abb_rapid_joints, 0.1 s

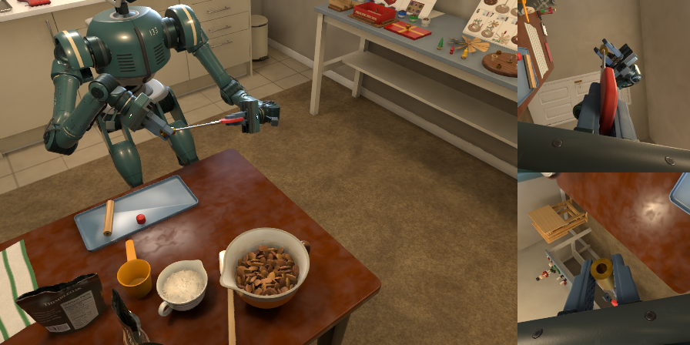R joints 53 29 -24 106 -123 85 100, 569 -131 270, 60 51 -62, -55 -30 -78, 21. L joints 29 18 -10 78 -55 74 -10, 532 107 203, 13 -95 28, -38 21 90, 10. Torso joints 324. Base. Camera 1492 -476 922, -62 45 -65, 60 80 -1
T_ROB_R: MoveAbsJ [52.9,28.8,-23.9,105.7,-122.9,85.4,99.6], vmax, fine, tool0;
T_ROB_R: g_MoveTo 20.9;
T_ROB_L: MoveAbsJ [28.6,18.4,-9.6,77.9,-55.4,73.6,-9.9], vmax, fine, tool0;
T_ROB_L: g_MoveTo 9.7;
Set_torso [323.8];
Set_base [0.0,0.0,0.0];

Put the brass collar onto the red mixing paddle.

T_ROB_R: MoveAbsJ [52.6,25.5,-27.5,107.1,-127.2,84.7,103.3], vmax, fine, tool0;
T_ROB_R: g_MoveTo 0.0;
T_ROB_L: MoveAbsJ [28.6,18.4,-9.5,77.9,-55.3,73.7,-9.9], vmax, fine, tool0;
T_ROB_L: g_MoveTo 0.0;
Set_base [0.0,0.1,0.0];
